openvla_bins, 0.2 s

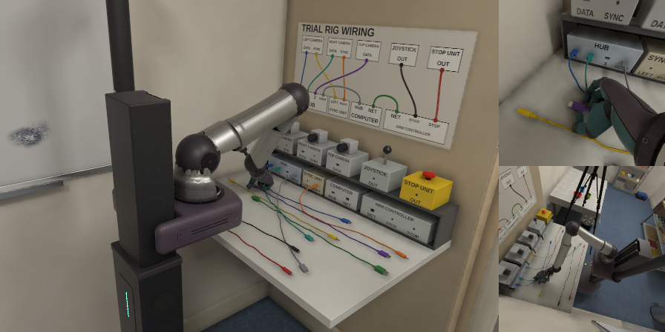R 25 88 1649, -36 64 68, 77 -20 60, 15, tips 17 25 106, 17 68 108, 7 44 74, -10 40 66, -22 39 60. Base. Camera 683, 4 -93 -36

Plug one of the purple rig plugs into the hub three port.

128 131 129 128 128 128 40 128 128 128 128 128 128 128 128 128 128 128 128 128 128 128 128 128 128
